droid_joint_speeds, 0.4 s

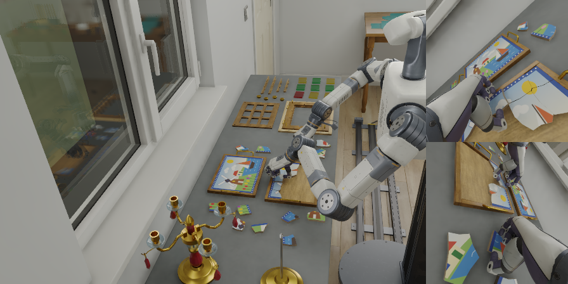R joints 26 70 -61 119 47 -36 3, 424 -250 4, 10 -9 -99, 65 76 -1, 25, tips 16 19 107, 16 75 108, 6 43 74, -10 40 66, -22 39 59. L joints 36 14 -64 99 6 -85 62, 512 -20 17, 0 -1 -100, -100 6 0, 24, tips 17 -19 107, 17 -72 108, 6 -45 63, -10 -43 56, -22 -42 51. Torso joints 664. Base. Camera 313 1415 1126, 27 -81 -53, -96 -26 -9

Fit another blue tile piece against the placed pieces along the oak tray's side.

[0.00, 0.00, 0.00, 0.00, 0.00, 0.00, 0.00, 0.89, 0.002, 0.020, -0.006, 0.005, -0.018, -0.009, 0.000, 0.000, -0.011, 0.000, 0.000, -0.011, 0.001, 0.002, -0.006, -0.01, 0.01, 0.00, -0.01, 0.00, 0.02, 0.00, 0.91, 0.001, -0.002, -0.001, 0.000, 0.000, 0.000, 0.000, 0.000, 0.000, 0.000, 0.000, 0.000, 0.000, 0.000, 0.000, 0.000, 0.000, 0.000, 0.000]
